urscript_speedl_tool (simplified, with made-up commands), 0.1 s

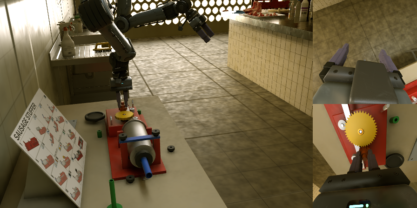R -173 526 1344, 0 100 0, -98 0 -20, 21. L 265 296 1679, 62 77 -15, -35 10 -93, 94. Base. Camera 643, -1 37 93, 100 4 0

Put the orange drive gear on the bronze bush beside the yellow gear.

right: speedl(in_tool([0.000, 0.001, 0.017, 0.00, 0.00, 0.00]), a=5)
right: rq_move(232)
left: speedl(in_tool([0.000, 0.000, 0.000, 0.00, 0.00, 0.00]), a=5)
left: rq_move(0)
set_base([0.000, 0.000, 0.00])
